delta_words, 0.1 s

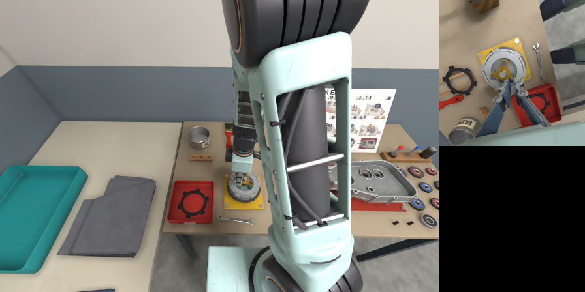R 70 630 355, -1 100 -1, -12 -1 -99, 9. Base. Camera 752, 0 77 63, 100 0 0

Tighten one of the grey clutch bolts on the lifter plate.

R away 3 cw 22 close 2 B500500500
